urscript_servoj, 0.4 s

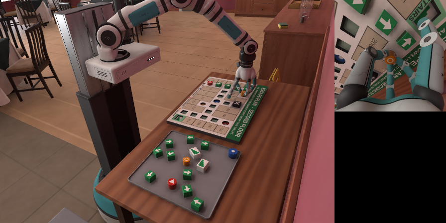R joints -41 61 73 0 46 50, 550 423 42, 0 0 -100, 99 -16 0, 23, tips 0 -18 146, 89 -29 145, 12 16 146, -12 17 146, -92 -30 144. Torso joints 746. Base. Camera 956 -676 689, -55 63 -55, 78 61 -9
servoj([-0.7108, 1.0655, 1.2783, -0.0015, 0.7951, 0.8687])
rq_move(218)
set_thumb([0.000, -0.018, 0.146])
set_index([0.089, -0.029, 0.145])
set_middle([0.012, 0.016, 0.146])
set_ring([-0.012, 0.017, 0.146])
set_little([-0.092, -0.030, 0.144])
set_torso([0.746])
set_base([0.000, 0.000, 0.0000])

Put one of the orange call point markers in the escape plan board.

servoj([-0.7111, 1.0828, 1.2705, -0.0014, 0.7832, 0.8690])
rq_move(241)
set_thumb([0.000, -0.006, 0.140])
set_middle([0.005, 0.006, 0.140])
set_ring([-0.007, 0.009, 0.141])
set_little([-0.091, -0.030, 0.145])
